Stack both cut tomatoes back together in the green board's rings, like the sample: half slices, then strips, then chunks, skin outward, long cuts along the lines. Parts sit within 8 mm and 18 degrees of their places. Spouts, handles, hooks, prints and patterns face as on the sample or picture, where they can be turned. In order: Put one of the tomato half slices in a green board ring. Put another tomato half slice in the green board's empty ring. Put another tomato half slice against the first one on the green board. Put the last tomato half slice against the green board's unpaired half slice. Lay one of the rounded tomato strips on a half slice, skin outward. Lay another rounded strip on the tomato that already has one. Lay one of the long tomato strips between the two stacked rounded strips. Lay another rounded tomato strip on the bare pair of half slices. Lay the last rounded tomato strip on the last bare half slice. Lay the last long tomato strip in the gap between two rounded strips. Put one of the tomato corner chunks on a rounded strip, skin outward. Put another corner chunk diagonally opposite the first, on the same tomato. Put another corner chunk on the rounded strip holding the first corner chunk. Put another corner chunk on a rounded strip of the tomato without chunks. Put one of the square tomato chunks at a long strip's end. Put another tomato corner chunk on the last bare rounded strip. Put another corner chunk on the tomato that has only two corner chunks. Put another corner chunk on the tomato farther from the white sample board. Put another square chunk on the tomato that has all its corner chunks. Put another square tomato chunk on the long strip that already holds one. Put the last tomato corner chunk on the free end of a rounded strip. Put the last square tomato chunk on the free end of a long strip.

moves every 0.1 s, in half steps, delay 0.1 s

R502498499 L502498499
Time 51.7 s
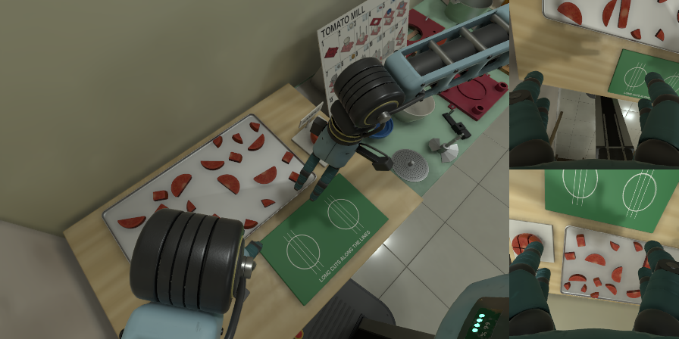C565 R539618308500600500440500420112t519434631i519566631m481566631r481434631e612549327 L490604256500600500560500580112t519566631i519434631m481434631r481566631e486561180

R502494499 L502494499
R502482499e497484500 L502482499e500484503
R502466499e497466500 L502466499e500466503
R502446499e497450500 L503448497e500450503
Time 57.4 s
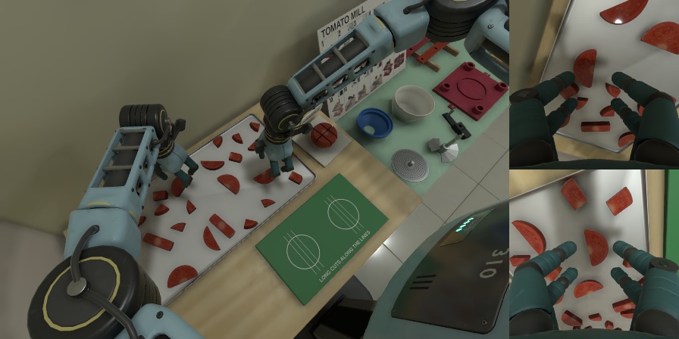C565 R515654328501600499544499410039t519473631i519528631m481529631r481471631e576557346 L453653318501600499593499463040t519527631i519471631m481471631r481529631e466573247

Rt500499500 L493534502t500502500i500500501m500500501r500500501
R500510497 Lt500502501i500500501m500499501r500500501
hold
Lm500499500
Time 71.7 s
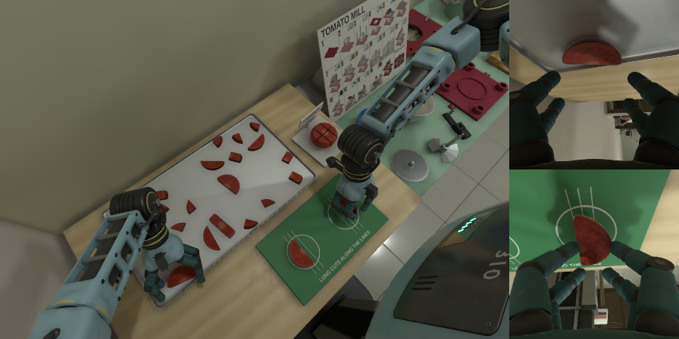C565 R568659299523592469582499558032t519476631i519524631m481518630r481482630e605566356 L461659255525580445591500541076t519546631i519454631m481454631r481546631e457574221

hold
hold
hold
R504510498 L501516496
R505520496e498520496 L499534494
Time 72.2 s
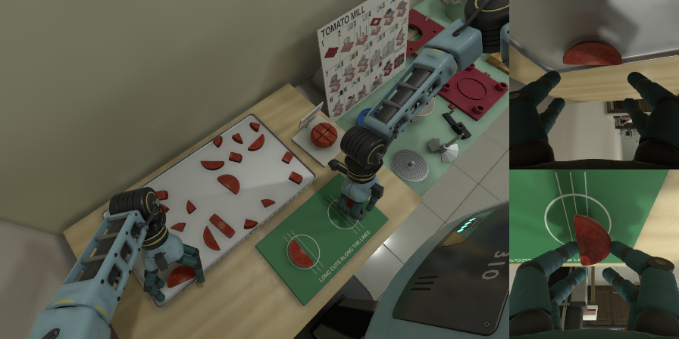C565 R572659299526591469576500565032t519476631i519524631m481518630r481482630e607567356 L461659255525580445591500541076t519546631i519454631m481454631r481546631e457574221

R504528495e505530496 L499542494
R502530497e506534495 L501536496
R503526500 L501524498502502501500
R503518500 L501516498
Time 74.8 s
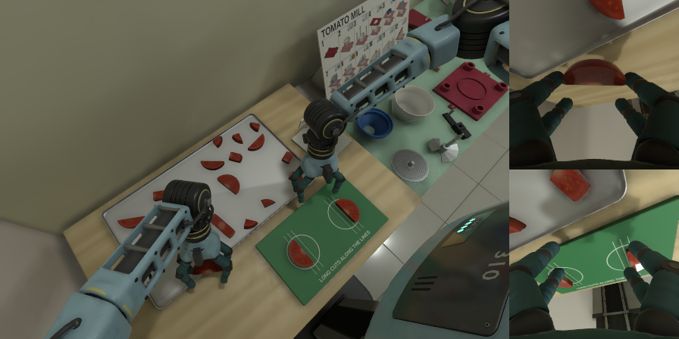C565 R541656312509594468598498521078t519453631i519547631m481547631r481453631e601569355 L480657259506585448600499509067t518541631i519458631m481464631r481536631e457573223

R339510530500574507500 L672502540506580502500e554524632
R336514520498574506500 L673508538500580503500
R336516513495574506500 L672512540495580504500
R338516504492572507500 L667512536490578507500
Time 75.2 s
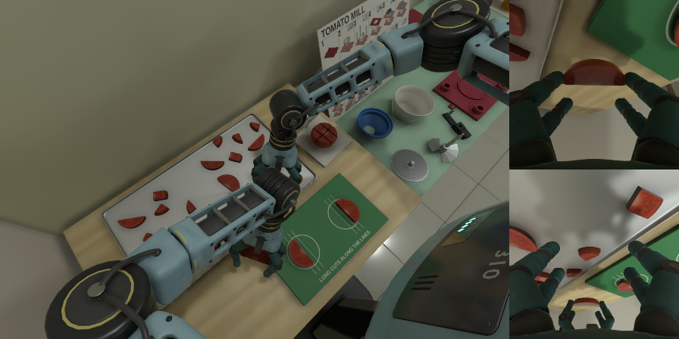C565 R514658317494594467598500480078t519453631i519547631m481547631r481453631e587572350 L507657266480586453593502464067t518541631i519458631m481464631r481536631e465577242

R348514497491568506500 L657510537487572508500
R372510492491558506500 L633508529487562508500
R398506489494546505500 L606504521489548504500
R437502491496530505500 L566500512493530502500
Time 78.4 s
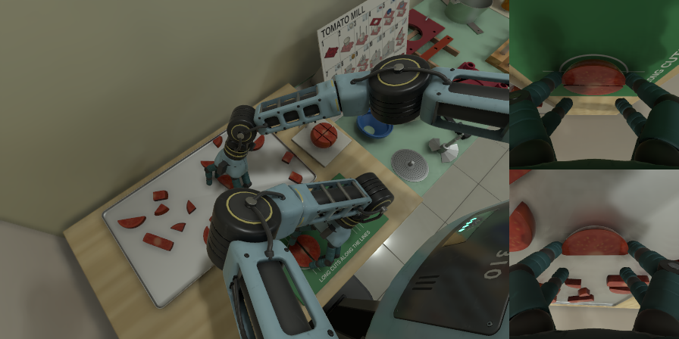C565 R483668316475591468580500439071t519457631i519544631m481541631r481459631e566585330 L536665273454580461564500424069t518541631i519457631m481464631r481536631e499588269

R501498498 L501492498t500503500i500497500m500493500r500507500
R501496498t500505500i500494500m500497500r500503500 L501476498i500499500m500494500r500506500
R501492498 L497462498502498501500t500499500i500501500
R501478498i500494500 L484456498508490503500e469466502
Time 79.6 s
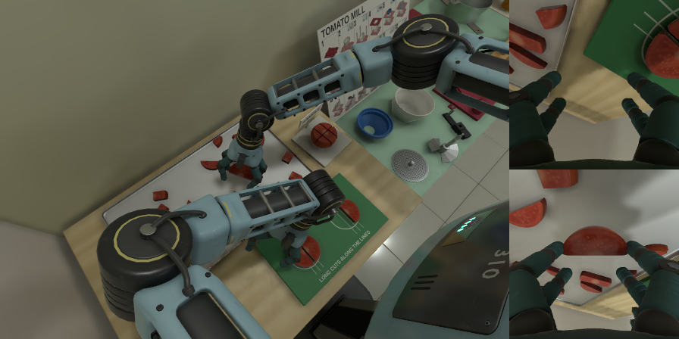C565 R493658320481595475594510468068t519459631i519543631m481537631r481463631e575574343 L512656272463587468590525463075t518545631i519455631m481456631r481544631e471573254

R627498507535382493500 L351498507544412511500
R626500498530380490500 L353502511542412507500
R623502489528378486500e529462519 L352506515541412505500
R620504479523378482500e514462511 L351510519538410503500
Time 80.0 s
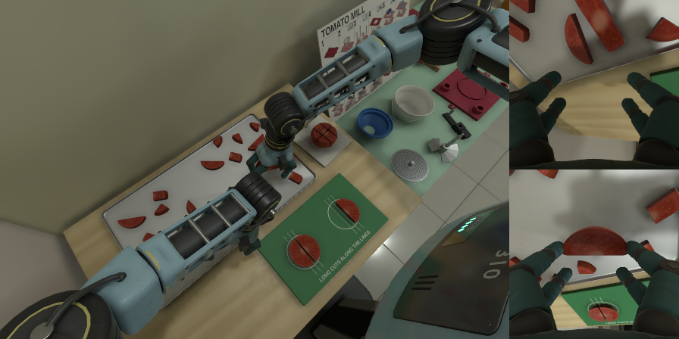C565 R516657323495599490591509541067t519459631i519543631m481537631r481463631e584567350 L485656274474594477592532524075t518545631i519455631m481455631r481544631e459569232

R619506471519378477500 L352512525536408502500
R617508460516378472500 L354516529533408499500
R616508451511378468500 L355518532531408498500
R614510440506380465500 L357518536528408496500
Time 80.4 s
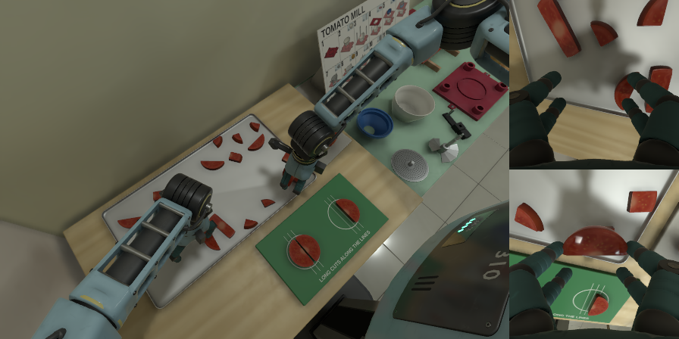C565 R536658319508600503544493590067t519459631i519543631m481537631r481463631e586561351 L461658278483597485566522572075t518545631i519455631m481455631r481544631e456569220

R612510433504382461500 L357516539526406495500
R606508424501386458500 L363514543524408491500
R598506421497392458500 L371512544522414491500
R582504429494410461500e431510452 L393506540516428492500
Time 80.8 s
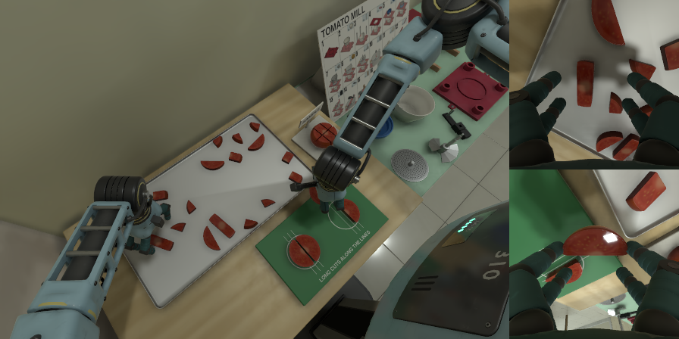C565 R554659309521596517477488597067t519459631i519543631m481537631r481463631e579560348 L437661284493600493520508598075t518545631i519455631m481455631r481544631e457572221

R564504440494432468500e444512458 L419504535512444494500
R540502463495458479500 L455502524508466496500
R523500479 L482500514
hold
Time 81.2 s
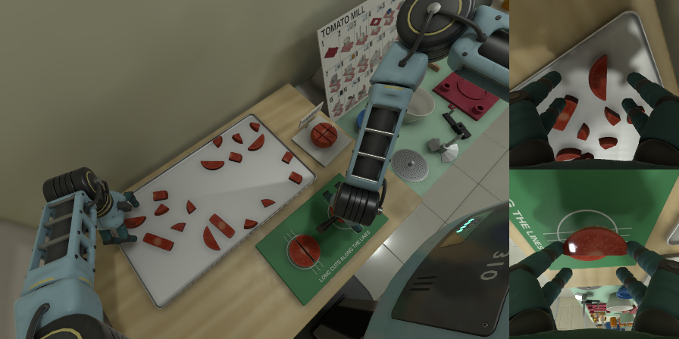C565 R564660300529592525439497579067t519459631i519543631m481537631r481463631e570562341 L422662289499600498486501599075t518545631i519455631m481455631r481544631e460577231

hold
hold
L504498501500500500500
hold
hold
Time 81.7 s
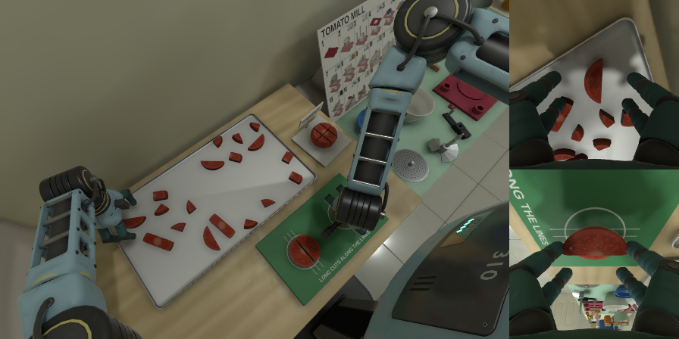C565 R566660298531592526435500576067t519459631i519543631m481537631r481463631e569562340 L420662291500600500482500598075t518545631i519455631m481455631r481544631e461577232

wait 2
R503500500 L506498499
R504500501 L506496499
L506496499
L506496499
hold
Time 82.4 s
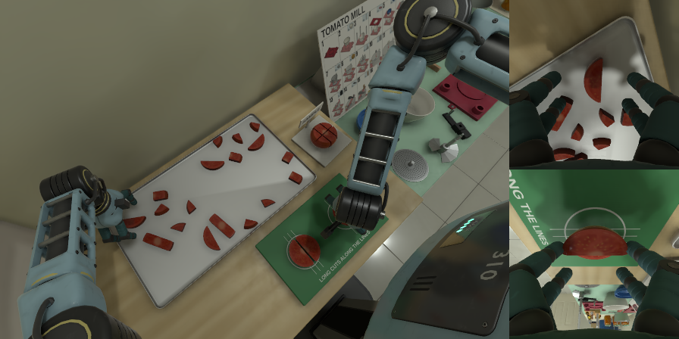C565 R566660298531592526435500576067t519459631i519543631m481537631r481463631e569562340 L421662291500600500482500598075t518545631i519455631m481455631r481544631e461577232

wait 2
R502502501 Lt500488500i500512500m500511500r500489500
R502506501 L503500500
R503508500 L504502501t500488500i500511500m500511500r500489500
R504508501 Lt500488500i500512500m500512500r500488500
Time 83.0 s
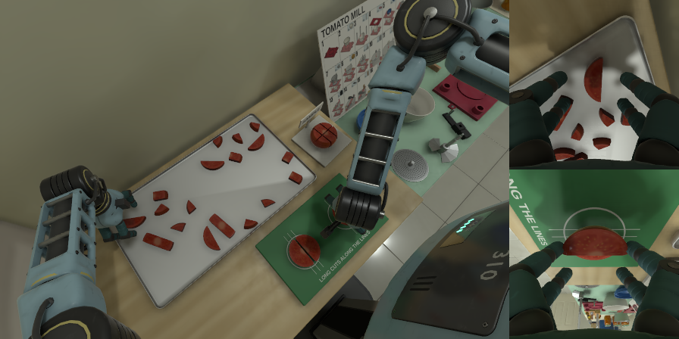C565 R566660298531592526435500576067t519459631i519543631m481537631r481463631e569562340 L421662291500600500482500598060t518537631i519462631m481462631r481538632e461577232

R504506501 L504502501t500488500i500512500m500512500r500488500
R504506501 L504504501t500495500i500505500m500505500r500495500
R503506500 L506512499t500496499i500506499m500506499r500494499
R503508500 L504522498t500497500i500505500m500505500r500495500
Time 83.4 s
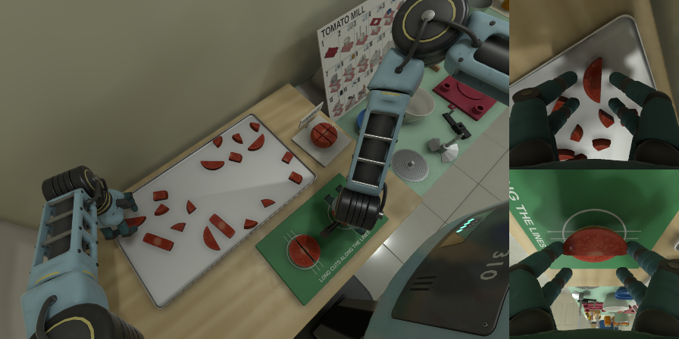C565 R566662299531592526435500576067t519459631i519543631m481537631r481463631e569563340 L421663291500600500482500598036t518525631i519473631m481473632r481527632e461578233

R503516500 L504528498t500496500i500506499m500506499r500494499
R503522500 L503528500t500497500r500495499
R503522500 L504520501m500503499
R503516500 L503514500t501500500i500500501m500500501r500501500
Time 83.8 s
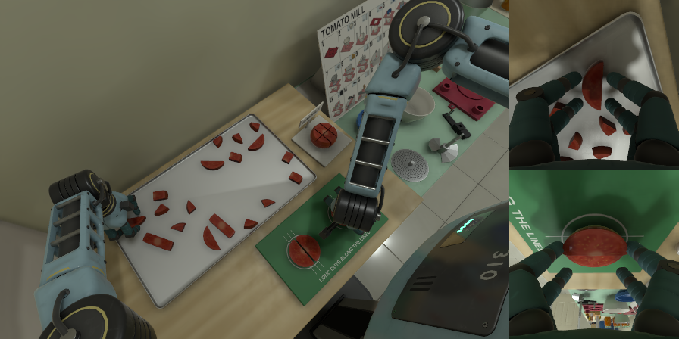C565 R566664298531592526435500576067t519459631i519543631m481537631r481463631e569565340 L421667291500600500482500598028t518522631i519478631m481478631r481522631e462580235

Lm500499500r500501500
Lt500501500i500499500
hold
L504498498
hold
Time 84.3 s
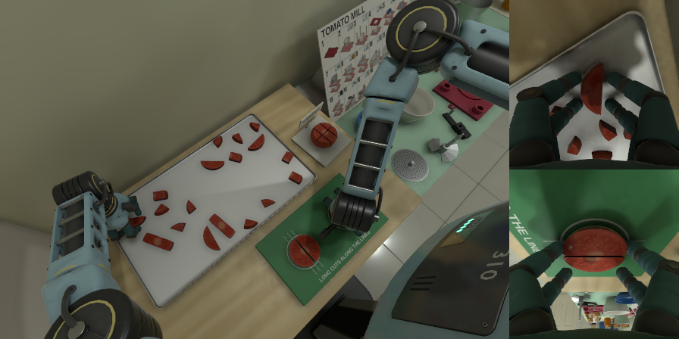C565 R566666298531592526435500576067t519459631i519543631m481537631r481463631e568566339 L421669291500600500482500598028t518522631i519478631m481478631r481522631e463581236

hold
Rt500502500i500497500 Lt500490500i500510500m500510500r500491500
Rt500501500i500499500 L504498498500498500500t500497499i500504499m500504499r500496499
Rt500498500i500502500m500502500r500498500 Lt500497500i500503500m500503500r500497500
Rt500495500i500504500m500505500r500495500 Lt500499500i500501500m500501500r500499500
R502498501t500494500i500506500m500509500r500491500 Lt500496499i500504499m500504499r500496499
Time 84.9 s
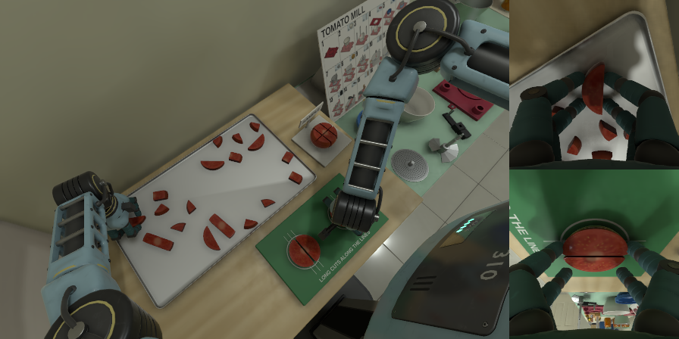C565 R566666298531592526435500576069t519459631i519543631m481537631r481463631e568566339 L421669291500600500481500598020t518518631i519482631m481482631r481518631e463581236

R502492501t500496500 L503496500t500496499
R503476500t500499500i500501500 L503494500
R500462500502502501500i500498500 L503488500i500504499m500504499
R492456504504512505500 L504476498
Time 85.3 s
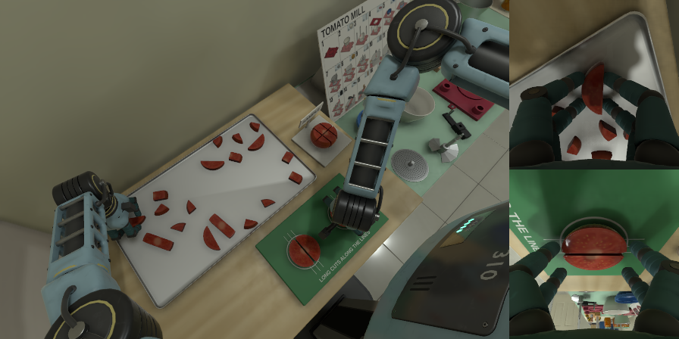C565 R566665299531592526435500576079t519454631i519548631m481544631r481456631e569565340 L421669291500600500481500598018t518517631i519482631m481482631r481517631e463581236

R478460509508526513500 L507460498
R457468518511550526500 L520446500502504501500
R434478526515572536500 L537440500500508500500
R416486533515590543500 L566442502500516500500e477456453
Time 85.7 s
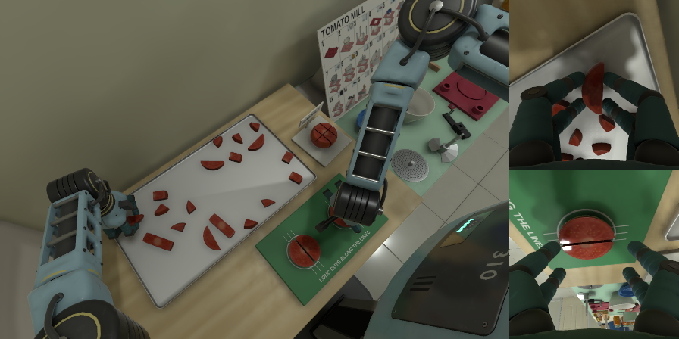C565 R563658300528593525445494584076t519454631i519546631m481545631r481455631e571561342 L422664291500600500482500598018t518517631i519482631m481482631r481517630e461578232

R408492537514602548500 L593452502500524500500
R406496540513608550500 L616468498500530500500
R403498540510610550500 L628480498500534497500
R401498539505612551500 L634490494500534497500
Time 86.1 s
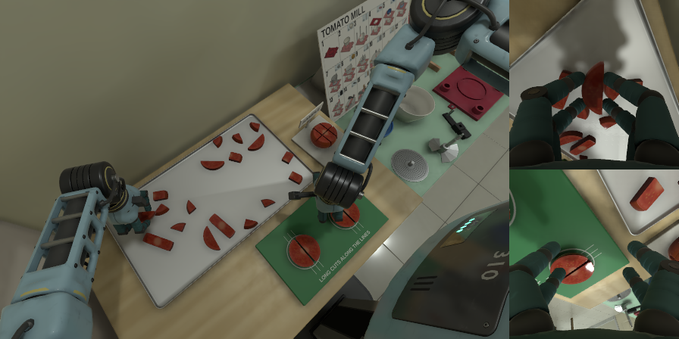C565 R548656305517596521500479598076t519454631i519546631m481545631r481455631e575560345 L434656292499600500493500600018t518517631i519482631m481482631r481517630e457572224

R403500540502612548500 L635496493500534497500
R403500540496612546500 L634498487498536499500
R403500540491612546500 L633498484498536499500
R401502539487612545500 L633500482498536499500
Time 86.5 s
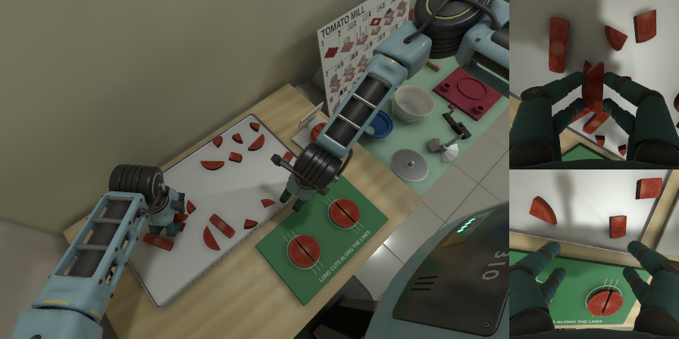C565 R531656312503599517563485576076t519454631i519546631m481545631r481455631e578563347 L455655291499600500512500599018t518517631i519482631m481482631r481517630e456570220

R401502539485614544500e504532498 L633502479500534497500
R401504539479614542500 L632504476500534497500
R401506539476612539500 L629504474500534497500e503504520
R403508540471612539500 L628506468501536498500
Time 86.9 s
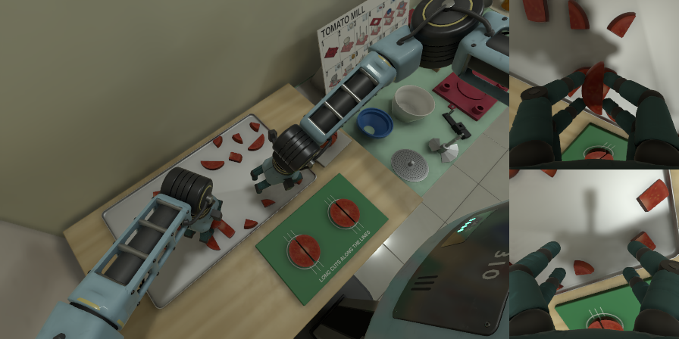C565 R514657318488599512597509523076t519454631i519546631m481545631r481455631e580569347 L476655288499600500531500595018t518517631i519482631m481482631r481517630e456571220

R403508540467612538500 L627506467500536500500
R403508540463610537500 L627506462498536499500
R403508537459610535500 L627506460498534499500
R403508537455608534500 L625508456498534499500
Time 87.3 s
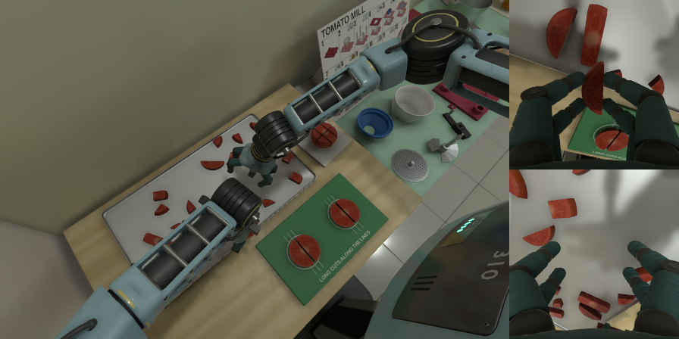C565 R497658325474596506587526458076t519454631i519546631m481545631r481455631e579576345 L497656282499600501550500587018t518517631i519482631m481482631r481517630e457572224

R403508537453606533500 L623506454501534498500
R405508537450602530500 L620506452500534497500
R411506533450596528500 L613504452500532497500e526528552
R425504527456582522500 L594502457498526499500e526524549
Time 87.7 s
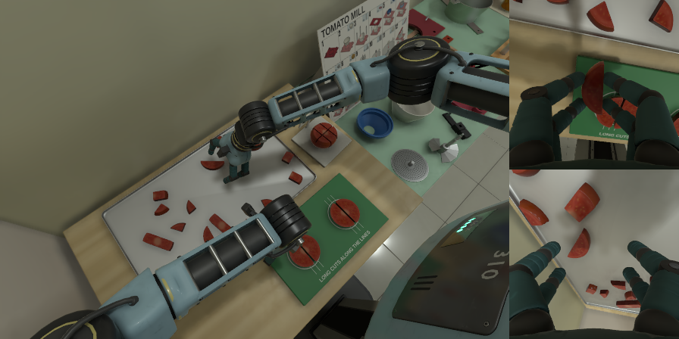C565 R481659331460592502542520411076t519454631i519546631m481545631r481455631e575584339 L517658275500600500566500575018t518517631i519482631m481482631r481517630e460577231

R443502520464564518500 L573500465500522500500e523520539
R467502511478540513500 L547500477e514512525
R485500504
R496500499
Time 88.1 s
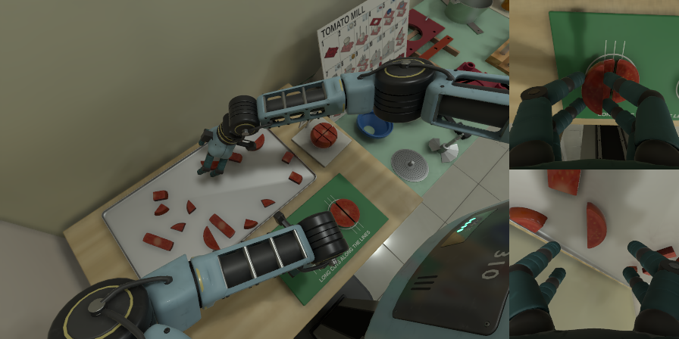C565 R470659335452588500505503400076t519454631i519546631m481545631r481455631e570588332 L529658270500600500575500566018t518517631i519482631m481482631r481517630e464581238

hold
R501498498500500500500 L503498500
hold
hold
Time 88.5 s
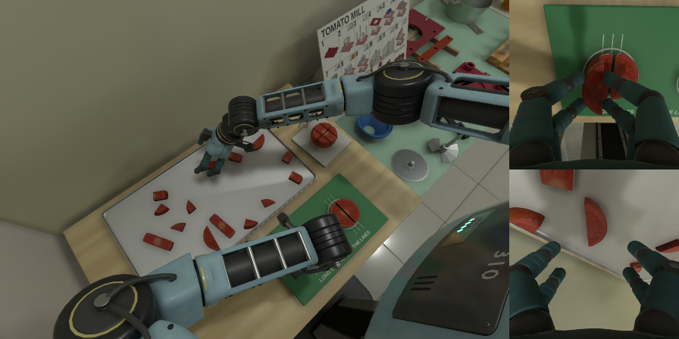C565 R469660335450586500499500400076t519454631i519546631m481545631r481455631e569588332 L531658269500600500576500565018t518517631i519482631m481482631r481517630e465581239

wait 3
R502498497 L500502500
hold
hold
L501500498
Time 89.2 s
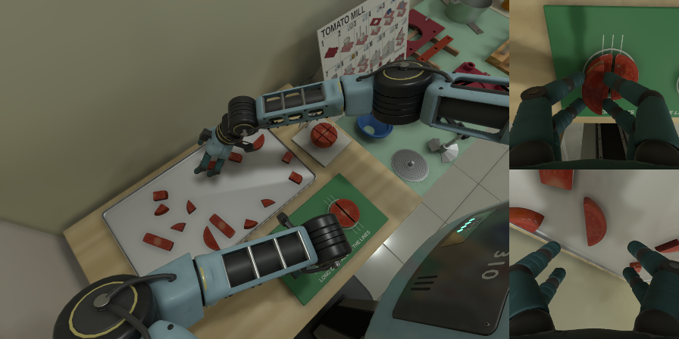C565 R469660335450587500500500400076t519454631i519546631m481545631r481455631e569588332 L531658269500600500576500565018t518517631i519482631m481482631r481517630e465581239

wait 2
Rt500512500i500488500m500489500r500511500 L501500498
R501500498 L501502498
R501502498t500511500i500488500m500489500r500511500 L501504498
R501502496t500512500i500488500m500489500r500511500 L503506500
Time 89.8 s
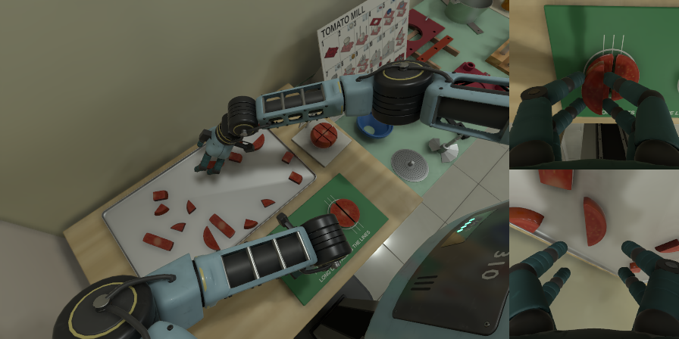C565 R469660335450587500500500400058t519464631i519537631m481537632r481463632e569588332 L531659269500600500576500565018t518517631i519482631m481482631r481517630e465581239

R501502496500498500500t500512500i500488500m500488500r500512500 L503506500
R502504497t500503499i500496499m500496499r500504499 L503506500
R502514497t500503499i500494499m500493499r500507499 L501506498500502500500
R504522498t500502499i500498499m500497499r500502499 L501508498
